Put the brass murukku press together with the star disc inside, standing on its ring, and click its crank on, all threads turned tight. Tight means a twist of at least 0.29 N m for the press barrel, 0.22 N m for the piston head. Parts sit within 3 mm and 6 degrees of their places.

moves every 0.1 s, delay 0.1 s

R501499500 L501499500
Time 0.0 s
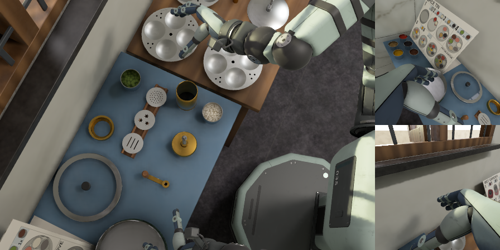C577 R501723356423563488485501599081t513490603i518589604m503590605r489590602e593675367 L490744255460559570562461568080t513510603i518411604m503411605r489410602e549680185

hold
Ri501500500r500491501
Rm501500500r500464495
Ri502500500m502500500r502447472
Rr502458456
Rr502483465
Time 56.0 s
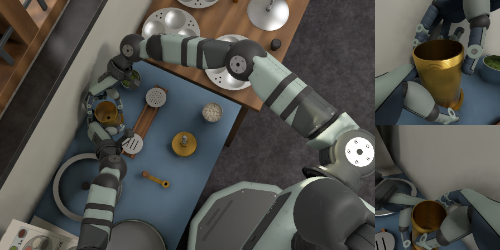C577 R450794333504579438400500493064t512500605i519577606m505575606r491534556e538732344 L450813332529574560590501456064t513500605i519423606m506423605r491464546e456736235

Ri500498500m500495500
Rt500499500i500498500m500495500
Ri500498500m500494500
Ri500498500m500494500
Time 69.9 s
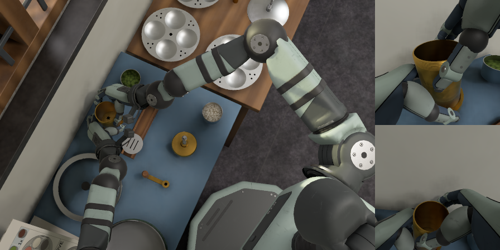C577 R451795333451579463440501580055t512501605i520568606m506569605r491534555e546717349 L450813332529574560590500456064t513500605i520423606m506423605r491464546e456736235

R500499499500508500500t501495500i500514500m500514500r500500501
R499500502500487500500t501493499i500513499m500514499
R500500503500479500500i500507499m500508499
R500499502500480500500t500498500
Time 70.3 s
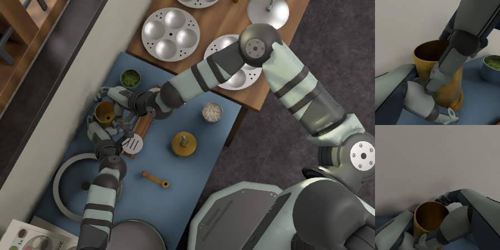C577 R451795333449579465443500582074t513496605i520582606m506583605r491534555e543716347 L450813332529574560590500456064t513500605i520423606m506423605r491464546e456736235

R499499501500482500500
R499499501500482500500
R499500501500482500500
R499500501500482500500
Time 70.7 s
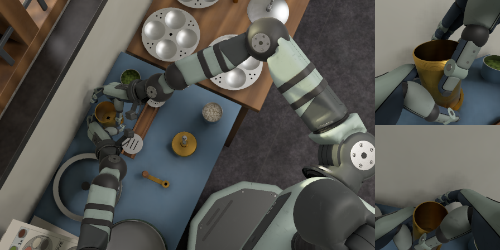C577 R451795333461579453423500564076t513495605i520583605m506584605r491534555e547717350 L450813332529574560590500456064t513500605i520423606m506423605r491464546e456736235

R498500501500474500500
R497499501499464500500
R497499501499460500500t500499499i500496500m500496500
R498499500500464500500i500494500m500494500
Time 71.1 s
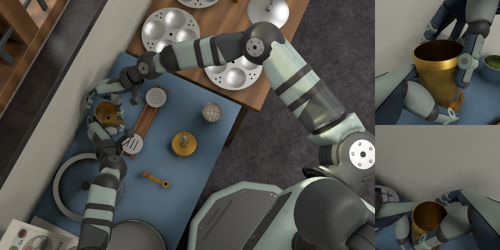C577 R450795333485579441403500525076t513495605i520583605m506584605r491534555e545721350 L450813332529574560590500456064t513500605i520423606m506423605r491464546e456736235

R500499499500475500500t500499500i500494500m500494500
Ri500494500m500494500
R502499499500503500500i500494500m500494500
R503499499500514500500i500494500m500495500
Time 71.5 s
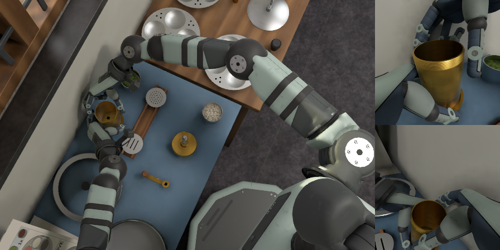C577 R450795333502579439400500496069t513493604i520575605m506576605r491534555e538731345 L450813332529574560590500456064t513500605i520423606m506423605r491464546e455736235

R503499499500525500500i500494500m500495500
R504500499500535500500i500495500m500495500e520477514
R505500498500542500500i500495500m500495500
R506499498500547500500i500495500m500495500
